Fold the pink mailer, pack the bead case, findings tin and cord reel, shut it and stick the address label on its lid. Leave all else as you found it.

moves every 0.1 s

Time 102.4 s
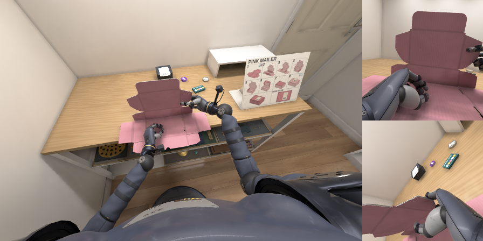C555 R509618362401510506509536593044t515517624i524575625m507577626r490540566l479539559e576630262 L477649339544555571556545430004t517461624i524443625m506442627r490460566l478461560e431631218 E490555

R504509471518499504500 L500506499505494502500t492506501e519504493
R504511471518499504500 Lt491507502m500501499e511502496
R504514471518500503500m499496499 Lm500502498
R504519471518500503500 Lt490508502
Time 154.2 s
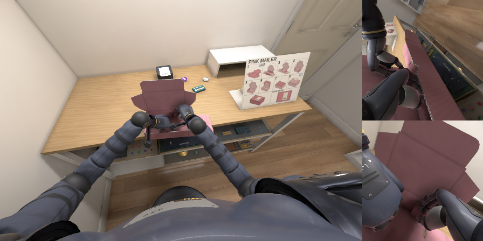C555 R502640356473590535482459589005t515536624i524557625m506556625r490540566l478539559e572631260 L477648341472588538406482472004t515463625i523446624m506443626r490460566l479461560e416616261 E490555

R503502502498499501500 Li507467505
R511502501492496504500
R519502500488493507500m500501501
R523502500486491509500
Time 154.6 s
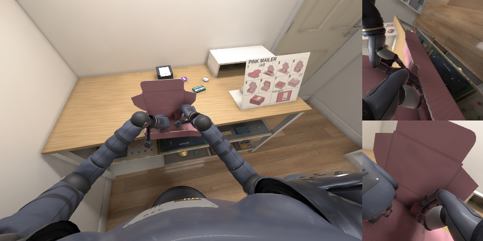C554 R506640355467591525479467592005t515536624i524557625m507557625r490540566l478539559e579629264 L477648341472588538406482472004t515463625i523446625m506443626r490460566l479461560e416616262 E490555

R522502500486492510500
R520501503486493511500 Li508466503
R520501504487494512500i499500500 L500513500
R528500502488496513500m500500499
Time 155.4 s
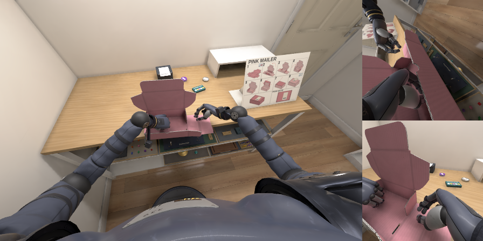C555 R531637350437577491472489595006t515536624i523557625m507557625r490540566l478539559e609615263 L477648341472588538406482472004t515463625i523446624m506443626r490460566l479461560e415616261 E490555

R521503456499493512500e524490456
R515504450500493512500e516493450
R514506449500493511500
R510513450500495508500
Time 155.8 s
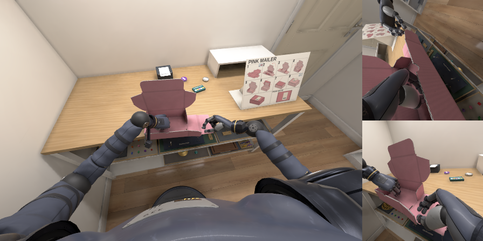C555 R539638329426566484465483592006t515536624i523557625m507557625r490540566l478539559e617611243 L477648341472588538406482472004t515463625i523446624m506443626r490460566l479461560e415616262 E490555

R499519456499497505500
R478519471 Li508465504
R466516490
R478509511500499500500
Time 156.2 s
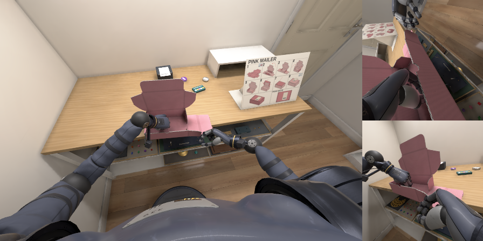C554 R532645315424562482464482592006t515536624i523557625m507557625r490540566l478539559e613613233 L477648341472588538406482472004t515463625i523446624m506443626r490460566l479461560e415616262 E490555

R496503526
R504501533499499499500m500499500
R502500534499498497500
R497498534499496494500
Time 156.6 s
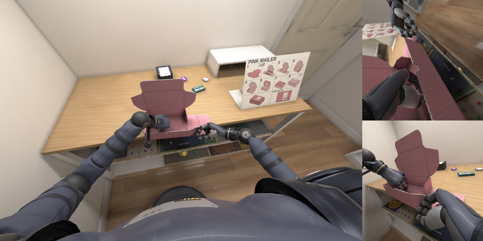C555 R531645327425563480462483591005t515536624i523557625m507556625r490540566l478539559e611616244 L476648341472588538406482472004t515463625i523446624m506443626r490460566l479461560e415616262 E490555

R491496531499495490500m499501501
R485494527500498488500
R479493522501502487500
R475493516501504485500
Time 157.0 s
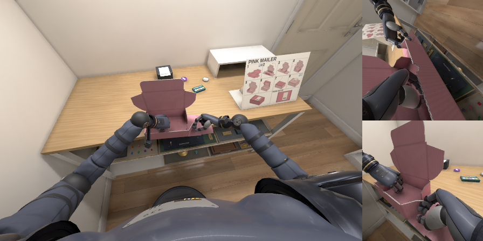C555 R527643337436573477456489589005t515536624i523556625m506556625r490540566l478539559e609615260 L477648341472588538406482472004t515463625i523446624m506443626r490460566l479461560e415616261 E490555

R474493512501504484500i501501501
R475494507501504483500i501502501m501500500
R475495504500503483500
R477497501497501483500 Li507465504
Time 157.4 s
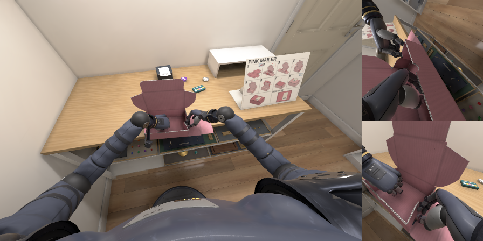C555 R515641341457588482460499592005t515536624i524556625m506557626r490540566l478539559e601618272 L477648341472588538406482472004t515463625i523446624m506443626r490460566l479461560e415616262 E490555

R479498500495499484500i501502500
R481500499492497485500
R482501498490496486500
R483501496490496486500
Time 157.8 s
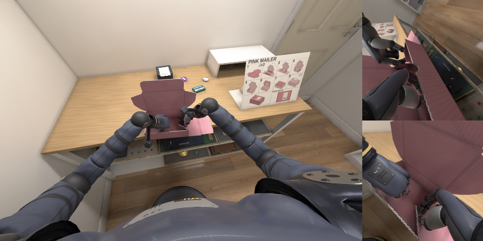C555 R508640339478593471459518589006t514537624i525558625m507557626r490540566l478539559e589617285 L477648341472588538406482472004t515463625i523446624m506443626r490460566l479461560e415616262 E490555

R485501495491496488500t501500500i499499500
R491501497495497493500
hold
Rt502500501
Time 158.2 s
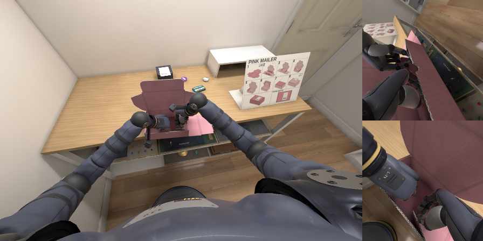C555 R504640337490592463458530586005t514537624i524557625m507557626r490540566l478539559e582615291 L477648340472588538406482472004t515463625i523446624m506443626r490460566l479461560e416616261 E490555

R503501503501501502500
R508501505504502506500 Li508465504
R511501506506503508500
R509502504504502506500
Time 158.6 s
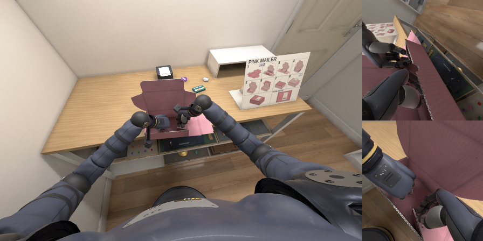C555 R506640338483593469459522588004t516538625i524557625m507557626r490540566l478539559e587616288 L477648341472588538406482472004t515463625i523446625m506443626r490460566l479461560e416616262 E490555

Li508465503
Rt500498500 Li508465503
Li508466503
Li507467503
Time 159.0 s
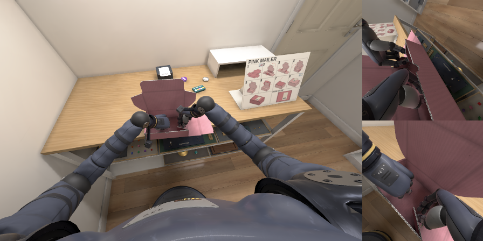C555 R507640338481593470459520589004t516537625i524557625m507557626r490540566l478539559e588617286 L477648341472588538406482472004t515463625i523446625m506443626r490460566l479461560e416616262 E490555

hold
R500502503
Rt500498500
hold
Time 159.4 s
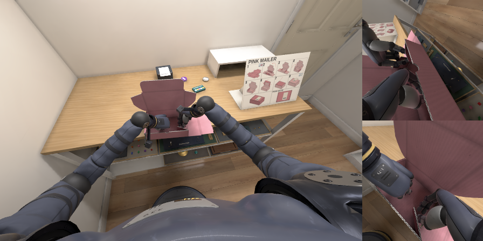C555 R507640338481593470459520589005t515536624i524557625m507557626r490540566l478539559e588617286 L477648341472588538406482472004t515463625i523446624m506443626r490460566l479461560e416616261 E490555

Rt500499500 Li507466505
hold
R501502502 Li508465504
R505502504502502503500t500499500
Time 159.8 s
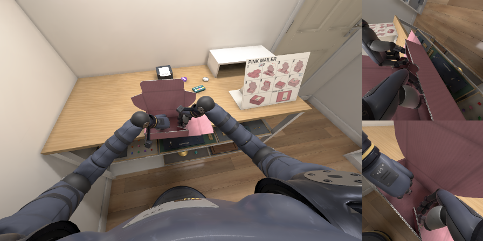C555 R507640339480593470459520589005t515536624i524557625m507557626r490540566l478539559e588617286 L477648341472588538406482472003t515463625i523447626m506443626r490460566l479461560e416616262 E490555

R512501506506503508500 Li508465503
R521499506507503512500 Li508464502
R529497506507502513500 Li507466502
R535494505505501514500t500501500 Li507467502
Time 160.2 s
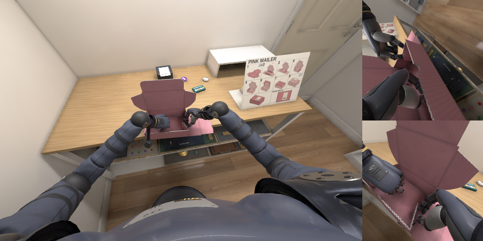C554 R516639341463591481460503592006t515536624i524557625m507557626r490540566l478539559e598617277 L477648341472588538406482472003t515463625i523447626m506443626r490460566l479461560e415616262 E490555

R539491504503500514500 Li506469502
R530493503501500510500 Li506471502
R513498503 Li506472501
Li506474501
